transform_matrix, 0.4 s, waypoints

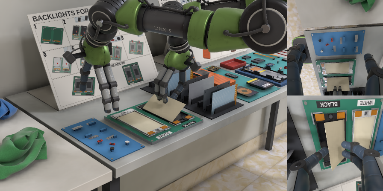R 429 60 860, 3 27 -96, -1 96 27, 28, tips 0 -23 145, 12 22 146, -12 22 146. L 430 319 934, -1 0 -100, 99 -15 -1, 126, tips 0 75 145, 12 -74 147, -12 -74 147. Base. Camera -379 924 1366, 67 -63 -39, -68 -73 3
right matrix: -1.000 -0.008 0.027 0.429 0.000 0.963 0.270 0.060 -0.028 0.270 -0.962 0.860; gripper: 0.028; thumb: 0.000 -0.023 0.145; index: 0.012 0.022 0.146; middle: -0.012 0.022 0.146
left matrix: 0.149 0.989 -0.005 0.430 0.989 -0.149 0.000 0.319 -0.001 -0.005 -1.000 0.934; gripper: 0.126; thumb: 0.000 0.075 0.145; index: 0.012 -0.074 0.147; middle: -0.012 -0.074 0.147
base: 0.000 0.000 0.000

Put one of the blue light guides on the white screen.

right matrix: -1.000 -0.008 0.029 0.429 0.000 0.963 0.269 0.047 -0.030 0.269 -0.963 0.837
left matrix: 0.149 0.989 -0.002 0.430 0.989 -0.149 0.005 0.319 0.004 -0.003 -1.000 0.934
